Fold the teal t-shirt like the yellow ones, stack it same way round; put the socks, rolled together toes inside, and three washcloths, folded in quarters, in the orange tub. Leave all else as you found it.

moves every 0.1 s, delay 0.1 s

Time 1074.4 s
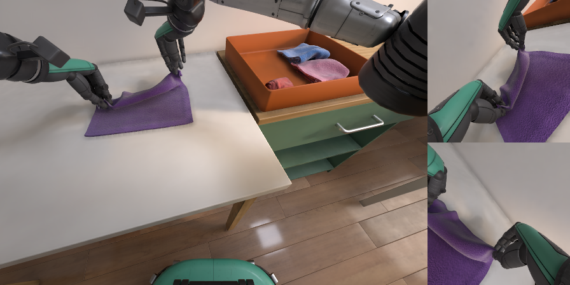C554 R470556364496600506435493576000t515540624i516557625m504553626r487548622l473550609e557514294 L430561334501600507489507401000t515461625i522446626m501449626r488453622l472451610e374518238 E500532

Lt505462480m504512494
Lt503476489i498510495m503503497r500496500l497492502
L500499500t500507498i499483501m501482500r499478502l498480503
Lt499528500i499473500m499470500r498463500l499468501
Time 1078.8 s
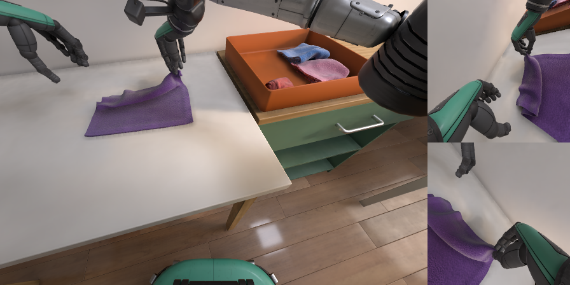C554 R470556364496600506435493576000t515540624i516557625m504553626r487548622l473550609e557515294 L416543342500600500465500406057t515490624i521418626m504417626r487417622l472415609e377511243 E500532

L510506503500494501500t500496500i500505500m500505500r500505500l500504500
L510508504500494500500t500496500i500505500m500506500r500505500l500504500
L510509504500494500500t500496500i500506500m500506500r500505500l500504500e502501507
L510509503500494500500t500496500i500506500m500506500r500505500l500504500
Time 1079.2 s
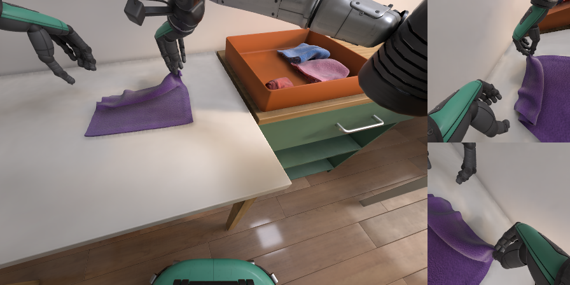C554 R470556364496600506435493576000t515540624i516557625m504553626r487548622l473550609e557514294 L420546344500600500473500404046t515485624i521424626m504424626r487423622l472421609e378510245 E500532

L509509502500493500500t500496500i500506500m500506500r500505500l500504500
L508510502500493500500t500496500i500506500m500506500r500505500l500504500
L507511502500493500500t500496500i500506500m500506500r500505500l500505500
L506511502501494500500t500495500i500506500m500506500r500505500l500505500
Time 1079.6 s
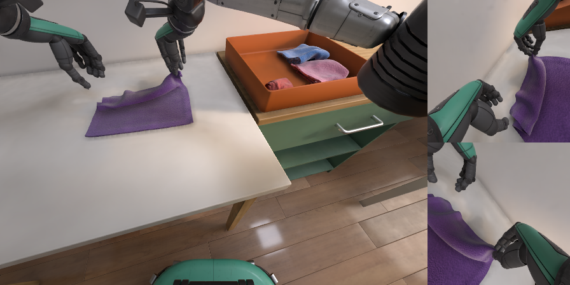C554 R470557364496600506435493576000t515540624i516557625m504553626r487548622l473550609e557515294 L424551345500600500483500401034t515480624i521431626m504431626r487429622l472425609e378510247 E500532

L505511501501495500500t500495500i500506500m500506500r500505500l500505500
L505512500500496500500t500495500i500506500m500506500r500505500l500505500
L504512500499496500500t500495500i500506500m500506500r500505500l500505500
L504512500500497500500t500495500i500506500m500506500r500505500l501506500
